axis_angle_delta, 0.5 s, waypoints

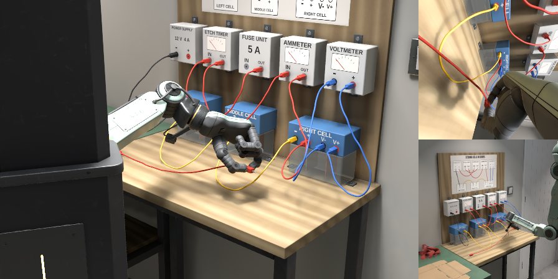R 201 -473 86, -69 -27 -67, 31 -95 7, 0, tips 22 41 128, 24 67 131, 8 53 77, -14 50 69. Base. Camera -955 -41 592, 91 -26 -33, -27 -96 0

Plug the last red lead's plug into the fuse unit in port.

position: 2.6 1.7 13.2; rotation: 0.24 0.29 0.93 24.9; thumb: 0.2 1.7 -0.8; index: 0.4 -1.7 -1.1; middle: 0.0 0.0 -0.1; ring: 0.0 0.1 -0.1
